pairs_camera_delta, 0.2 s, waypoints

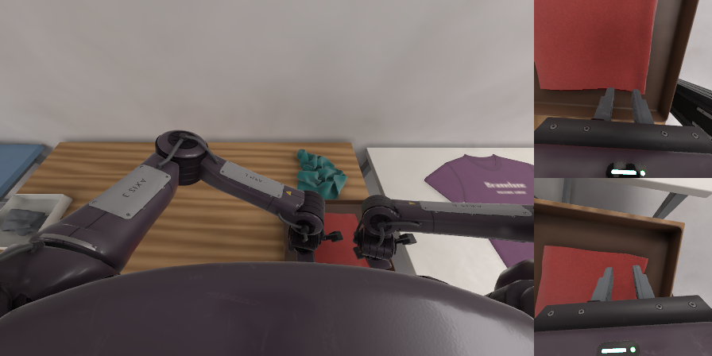R 335 250 591, 37 47 81, 23 80 -56, 29. L 122 251 597, 15 56 81, 1 82 -57, 26. Base. Head 0 57. Camera 715, 0 -54 -84

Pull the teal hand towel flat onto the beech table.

R: position x=-4 y=-37 z=+14 rotation rx=-2.6 ry=-2.9 rz=-8.2 grip=+2 | L: position x=-9 y=-31 z=+19 rotation rx=+0.4 ry=+2.5 rz=-1.6 grip=+5 | base forward=+0 left=+0 turn_left=+0.0
